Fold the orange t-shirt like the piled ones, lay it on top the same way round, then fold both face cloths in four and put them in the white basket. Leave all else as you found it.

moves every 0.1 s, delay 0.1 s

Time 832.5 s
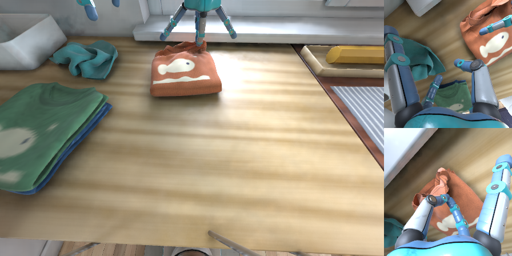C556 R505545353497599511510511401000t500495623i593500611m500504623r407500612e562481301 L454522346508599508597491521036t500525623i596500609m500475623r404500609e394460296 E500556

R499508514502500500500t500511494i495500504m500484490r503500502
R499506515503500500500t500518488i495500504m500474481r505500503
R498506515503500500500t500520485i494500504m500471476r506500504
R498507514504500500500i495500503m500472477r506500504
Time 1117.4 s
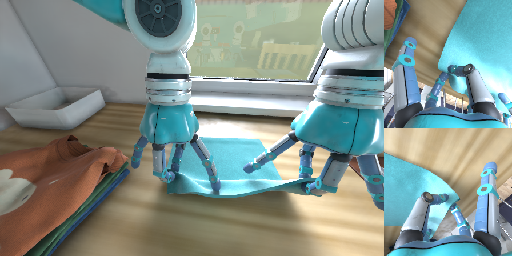C535 R544548283498598481460482410000t500493620i583500619m500504619r417500619e614475285 L492550289498598481532519593001t500508621i575500622m500494620r425500622e428465301 E500535

R501492512504501500500 L500494509504495501500
R501494513 L500495509502494501500
R500494513 L500495510501494501500
R500494514500501499500 L500495511500494501500
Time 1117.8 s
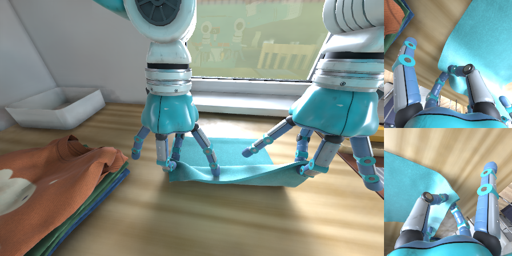C535 R544545289498599486459487410000t500493620i583500619m500504619r417500619e614473285 L492548294498599486524514596001t500508621i575500622m500494620r425500622e428462301 E500535

R500494514 L501495512500493501500
R501495514 L501496511501493501500
R501496514500501500500 L500497511501494501500
R500496514 L500497511500494501500
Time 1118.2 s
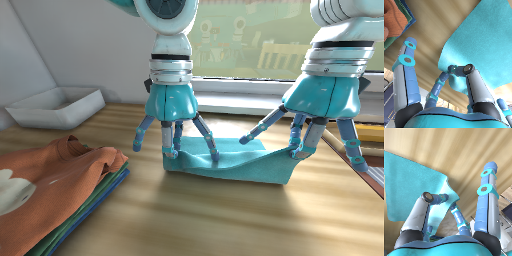C535 R544543295499599486458487410000t500493620i583500619m500504619r417500619e613472285 L492546299498599486515514598001t500508621i575500622m500494620r425500622e429462301 E500535

R500497515 L500497511500494501500
R501498514499501500500 L500499511499494501500
R501499513498501500500 L501500511498494501500
R500502513498501500500 L500501510498495502500
